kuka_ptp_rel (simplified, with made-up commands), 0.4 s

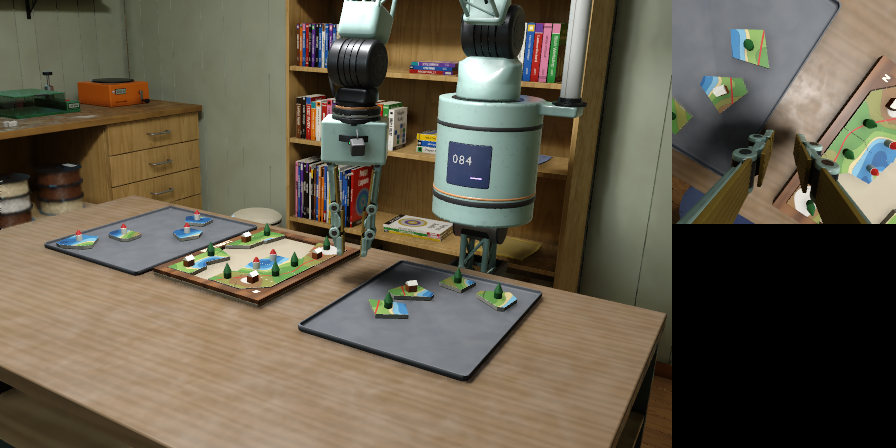R joints -2 51 107 -1 23 -22, 779 27 881, -1 -1 -100, 43 -90 0, 32. Torso joints 239. Camera 1838 663 1298, -81 -51 -29, -54 84 2

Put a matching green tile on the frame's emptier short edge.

PTP_REL {A1 -5.42, A2 3.00, A3 -9.46, A4 -0.19, A5 6.41, A6 -24.87}
